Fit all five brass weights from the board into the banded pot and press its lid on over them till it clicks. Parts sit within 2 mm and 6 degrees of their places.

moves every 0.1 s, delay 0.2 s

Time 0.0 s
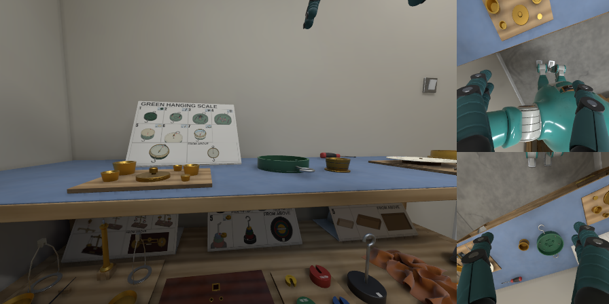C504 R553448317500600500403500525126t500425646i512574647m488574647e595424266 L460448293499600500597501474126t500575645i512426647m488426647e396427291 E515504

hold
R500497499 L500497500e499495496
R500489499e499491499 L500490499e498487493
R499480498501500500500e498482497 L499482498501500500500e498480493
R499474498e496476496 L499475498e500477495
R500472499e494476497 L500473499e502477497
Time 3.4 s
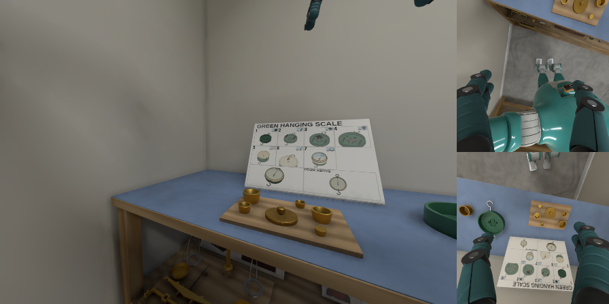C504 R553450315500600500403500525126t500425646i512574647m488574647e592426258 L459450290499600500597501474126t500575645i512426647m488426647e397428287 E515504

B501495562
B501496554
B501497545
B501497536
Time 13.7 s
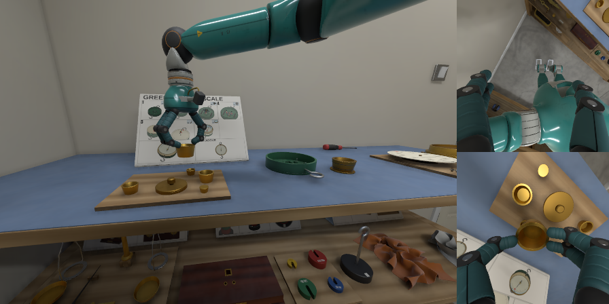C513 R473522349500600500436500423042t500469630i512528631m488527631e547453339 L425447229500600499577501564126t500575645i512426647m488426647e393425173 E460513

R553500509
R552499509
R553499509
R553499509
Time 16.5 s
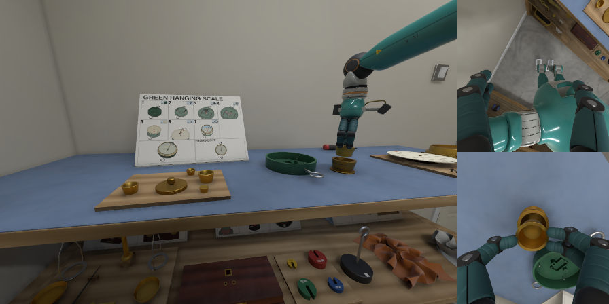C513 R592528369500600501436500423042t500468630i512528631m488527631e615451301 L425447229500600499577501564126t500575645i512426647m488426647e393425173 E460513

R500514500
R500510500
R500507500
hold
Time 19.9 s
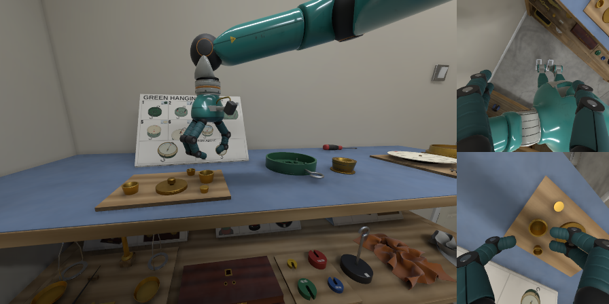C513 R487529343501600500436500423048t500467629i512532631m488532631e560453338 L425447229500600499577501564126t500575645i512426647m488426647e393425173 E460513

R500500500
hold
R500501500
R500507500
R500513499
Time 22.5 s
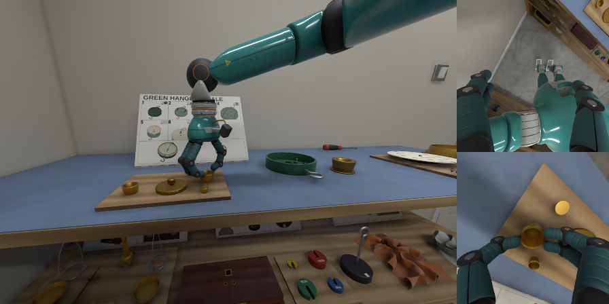C513 R485539342500600500436500423033t500473629i512523630m488523630e556458339 L425447229500600499577501564126t500575645i512426647m488426647e393425173 E460513

hold
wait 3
R500499500
R500496500
R500493500
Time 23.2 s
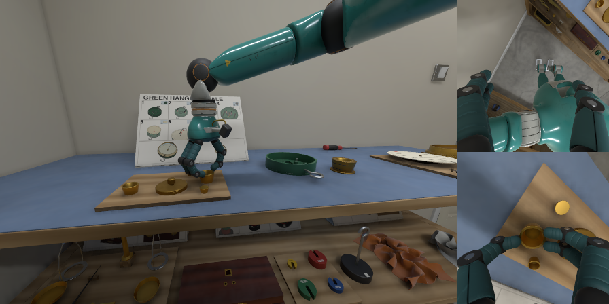C513 R485539342500600500436500423033t500474629i512523631m488523631e556458339 L425447229500600499577501564126t500575645i512426647m488426647e393425173 E460513

R500490500
R500488500
R500488500
R500490500
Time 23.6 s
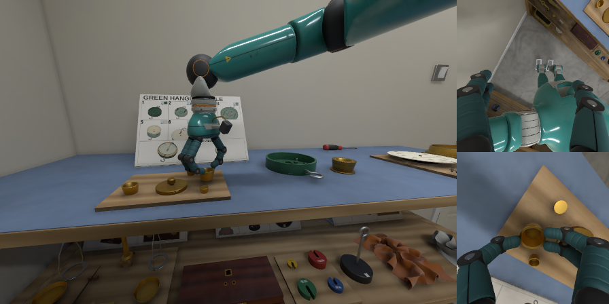C513 R485537342500600500436500423033t500473629i512523631m488523631e557457339 L425447229500600499577501564126t500575645i512426647m488426647e393425173 E460513

R500493500
hold
hold
hold
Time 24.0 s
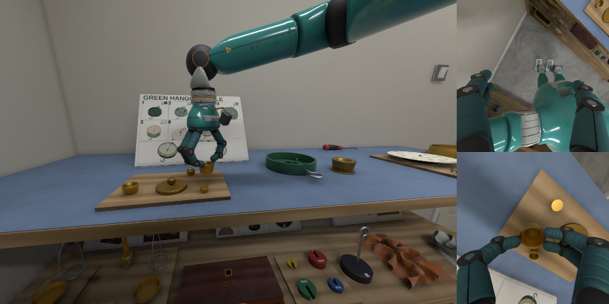C513 R485533342500600500436500423033t500473629i512523631m488523631e557456339 L425447229500600499577501564126t500575645i512426647m488426647e393425173 E460513

R503489500
R509479502
R525479506
R541486510
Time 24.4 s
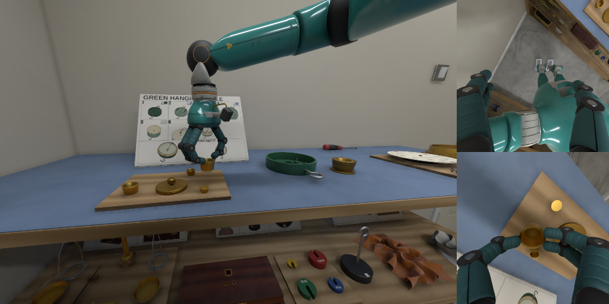C513 R486530343500600500436500423033t500473629i512523631m488523631e558455338 L425447229500600499577501564126t500575645i512426647m488426647e393425173 E460513

R551492512
R554496513
R554498514
R555500514
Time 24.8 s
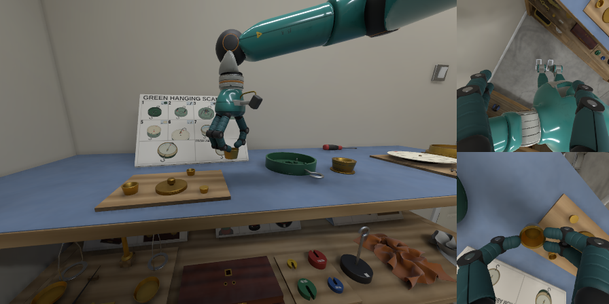C513 R504524347500600500436500423033t500473629i512523631m488523631e573452334 L425447229500600499577501564126t500575645i512426647m488426647e393425173 E460513

R554500513
R554500513
R555499513
R554499513
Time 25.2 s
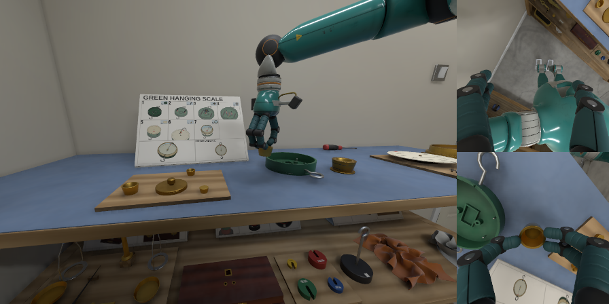C513 R528524353499600500436499423033t500473629i512523631m488523631e592452324 L425447229500600499577501564126t500575645i512426647m488426647e393425173 E460513

R555500513e526500474
R554500513
R553500513
R555500513
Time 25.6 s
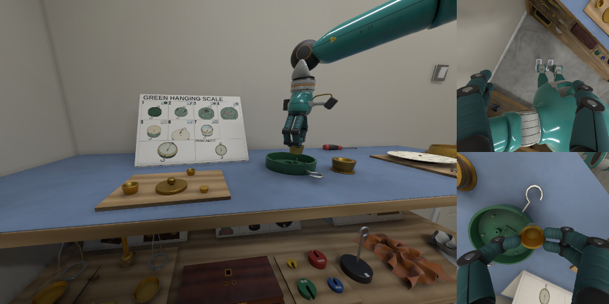C513 R551524359499600500436499423033t500473629i512523631m488523631e606450313 L425447229500600499577501564126t500575645i512426647m488426647e393425173 E460513

R554500512
R553502512e511502485
R550504512e508503489
R545506511e505502493
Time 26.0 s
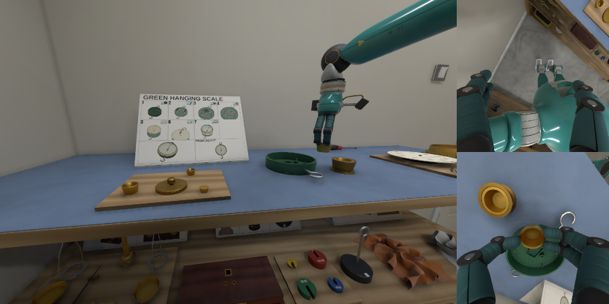C513 R575524364499600500436499423033t500473629i512523631m488523631e613450304 L425447229500600499577501564126t500575645i512426647m488426647e393425173 E460513

R533511508
R519513505
R509510502
hold
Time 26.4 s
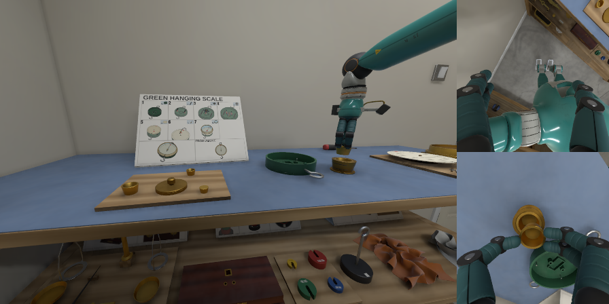C513 R591528369499600500436499423033t500473629i512523631m488523631e615451300 L425447229500600499577501564126t500575645i512426647m488426647e393425173 E460513

R500499500501500499500
hold
hold
R499506500
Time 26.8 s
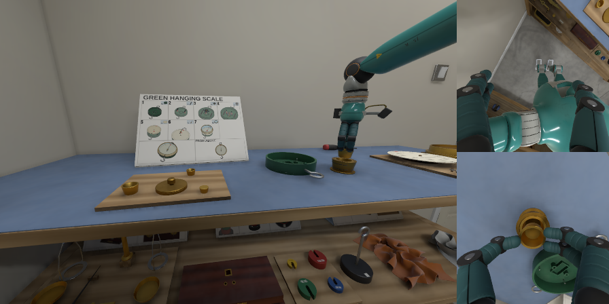C513 R593530369500600500436500423033t500473629i512523631m488523631e615451301 L425447229500600499577501564126t500575645i512426647m488426647e393425173 E460513

R499511500
R499513499
R500512500
R500510500
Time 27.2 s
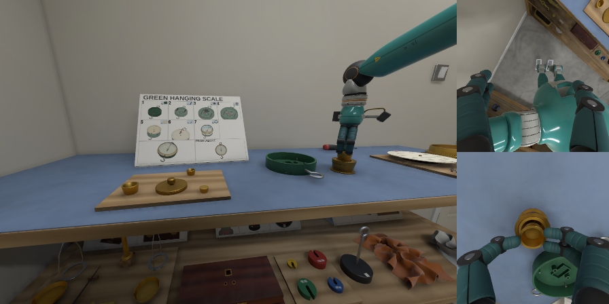C513 R592533369500600501436501423033t500473629i512523631m488523631e614451301 L425447229500600499577501564126t500575645i512426647m488426647e393425173 E460513

R500507500
R500504500
hold
hold
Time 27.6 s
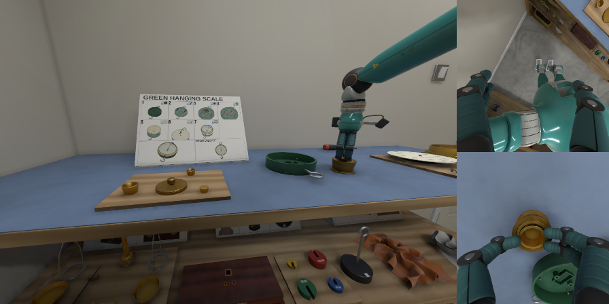C513 R592537369500600500436500423033t500473629i512523631m488523631e614451303 L425447229500600499577501564126t500575645i512426647m488426647e393425173 E460513

Rt500506498i500496499m500496499
Rt500502500i500498500m500498500
Rt500499500i500501500m500501500
Rt500497500i500502500m500502500
Ri500503500m500503500
Rt500499500m500503500
hold
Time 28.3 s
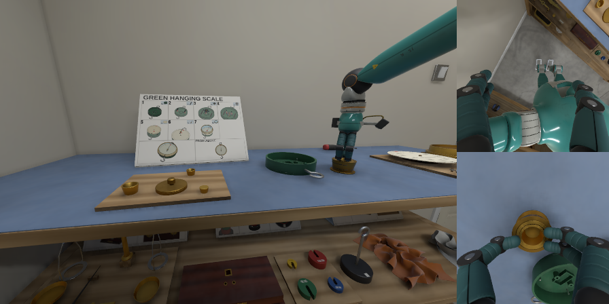C513 R592537369500600501436500423034t500473630i512524631m488523631e613451303 L425447229500600499577501564126t500575645i512426647m488426647e393425173 E460513

Rt500501500
R500498500
R499488499
R495478498
R481476495
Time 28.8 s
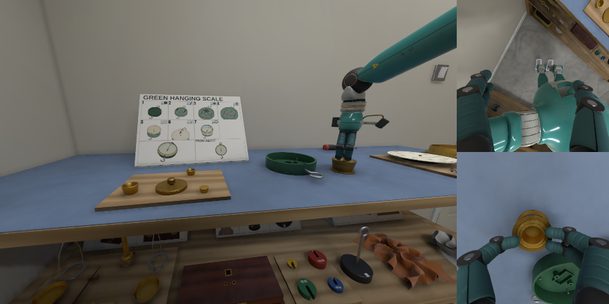C513 R592537369500600501436500423037t500472630i512526631m488526631e614451303 L425447229500600499577501564126t500575645i512426647m488426647e393425173 E460513

R464479491499499500500e501501499
R453487487e498502504
R448493486500499500500e494501509
R447497485
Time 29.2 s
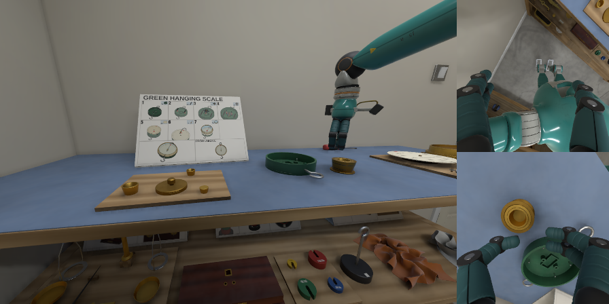C513 R582527366500600500437500422037t500472630i512526631m488526631e614451301 L425447229500600499577501564126t500575645i512426647m488426647e393425173 E460513

R446498486500499501500
R447500485
R447501485499499501500
R447500486
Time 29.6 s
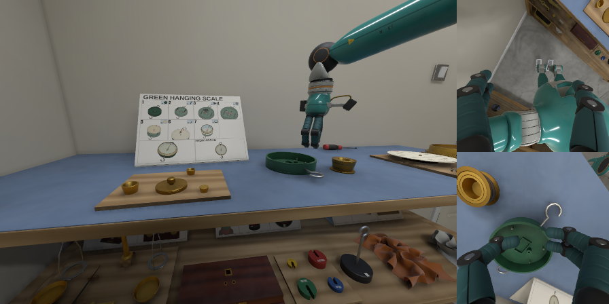C513 R559525359500600501438501422037t500472630i512526631m488526631e611450306 L425447229500600499577501564126t500575645i512426647m488426647e393424173 E460513

R446500486500499500500
R446500485500499500500
R446500484
R447500485500499501500e465499525
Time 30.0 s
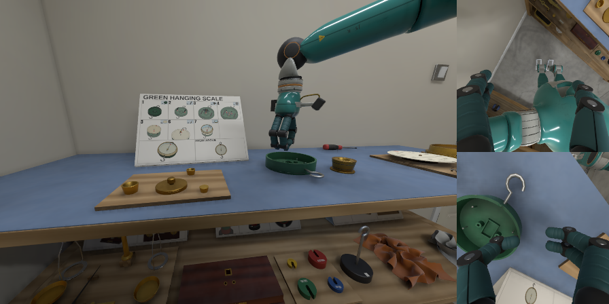C513 R536525353500600500439501421037t500472630i512526631m488526631e601451317 L425447229500600499577501564126t500575645i512426647m488426647e393424173 E460513

R446500485500498501500
R446499485
R446501484499499500500
R446500485
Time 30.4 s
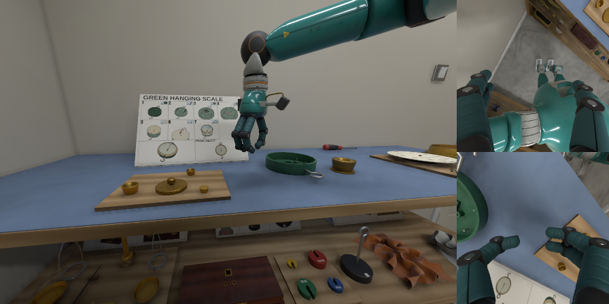C513 R513525346500600500440500420037t500472630i512526631m488526631e586451328 L425447229499600499577501564126t500575645i512426647m488426647e393424173 E460513

R447500485500499501500e453501514
R447500485e450498510
R447500485500499500500e449499508
R447500485500499500500
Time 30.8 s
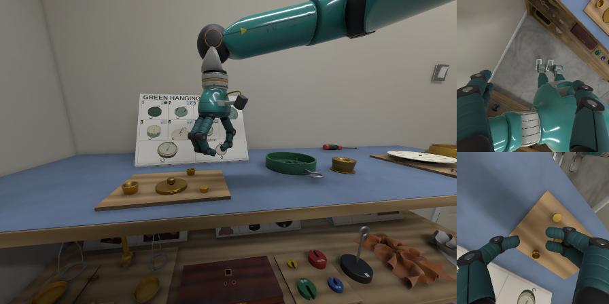C513 R489525339500600500441500419037t500472630i512526631m488526631e565452336 L425447229500600499577501564126t500575645i512426647m488426647e393424173 E460513

R446501484500499501500
R448503485500499501500
R449504485
R452508486500499501500
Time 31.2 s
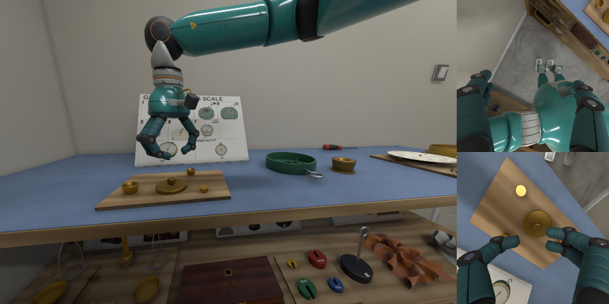C513 R466526333500600499442500418037t500472630i512526631m488526631e542453338 L425447229500600499577501564126t500575645i512426647m488426647e393424173 E460513

R458513488
R474519492
R488520496
R496513500
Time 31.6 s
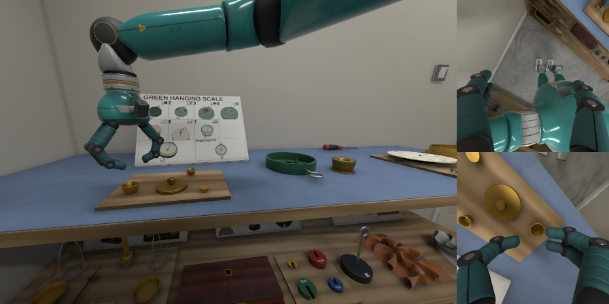C513 R447530327500600499443499418037t500472630i512526631m488526631e522457335 L425447229500600499577501564126t500575645i512426647m488426647e393424173 E460513

hold
hold
hold
R501507500501500500500
R502514501501500499500
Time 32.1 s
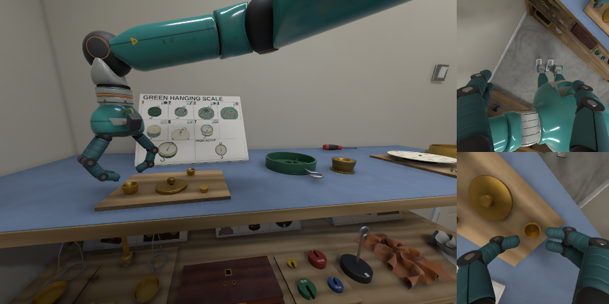C513 R445534327500600499443499418037t500472630i512526631m488526631e518460334 L425447229500600499577501564126t500575645i512426647m488426647e393424173 E460513

R501515500
R500511500
R500506500
hold
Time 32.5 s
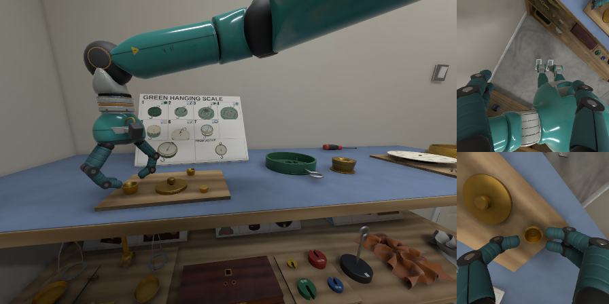C513 R445539327500600500443500418037t500472630i512526631m488526631e517462334 L425447229500600499577501564126t500575645i512426647m488426647e393424173 E460513

hold
Rt500506500i500494500m500495500
R500500501
Rm500495500
Ri500494500m500495500
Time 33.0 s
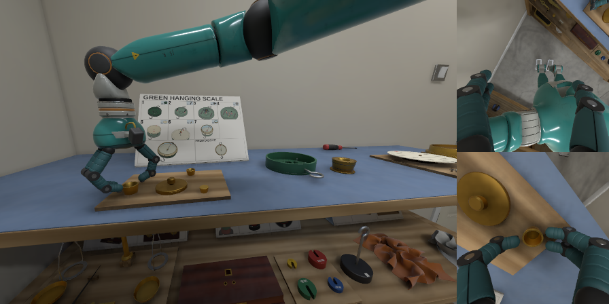C513 R445540327500600500443500418035t500473630i512525631m488526631e517463334 L425447229500600499577501564126t500575645i512426647m488426647e393424173 E460513

Rt500502500i500494500m500495500
Rt500502500i500494500m500495500
Rt500498500i500499499m500495500
R500501500t500501499i500498498m500499499
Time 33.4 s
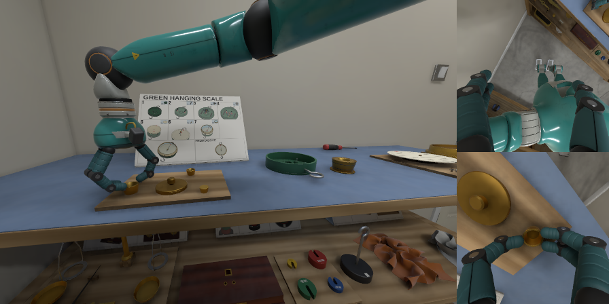C513 R445540327500600500443500418024t500478630i512518632m488519631e517463334 L425447229500600499577501564126t500575645i512426647m488426647e393424173 E460513

Rt500504497i500497497m500498498
Ri500497498
hold
hold
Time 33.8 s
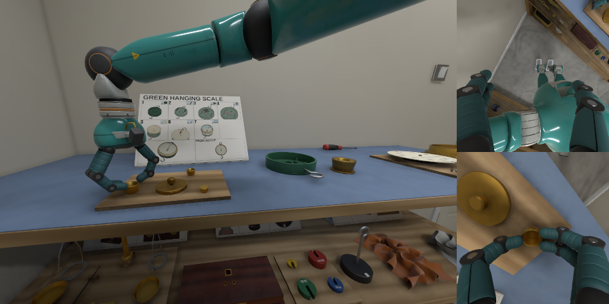C513 R445540327500600500443500418024t500477630i512518631m488518631e517463334 L425447229500600499577501564126t500575645i512426647m488426647e393425173 E460513

Ri500496498
Rm500497498
hold
hold
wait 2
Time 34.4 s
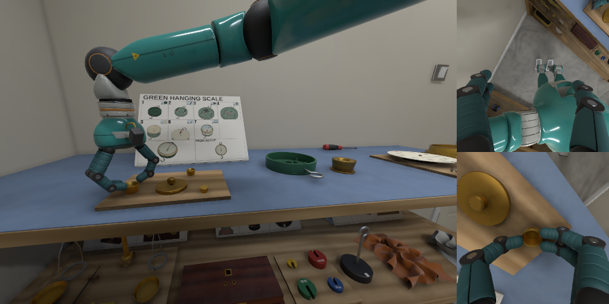C513 R445540327500600500443500418024t500477629i512518631m488518631e517463334 L425447229500600499577501564126t500575645i512426647m488426647e393424173 E460513

Rt500505498i500495498
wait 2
R500499500m500496498
R500496500
R500492500
R500490500
R500488500
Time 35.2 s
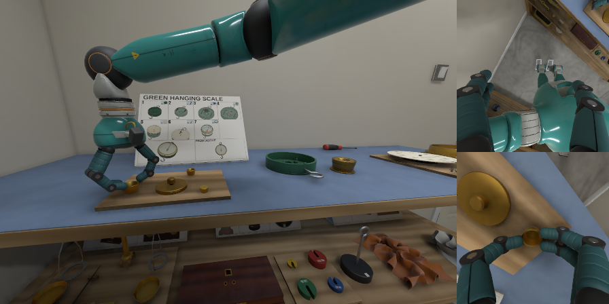C513 R445540327500600500443500418024t500477629i512518631m488518630e517463334 L425447229500600499577501564126t500575645i512426647m488426647e393424173 E460513

R499488500
R499490500
R500494500
hold
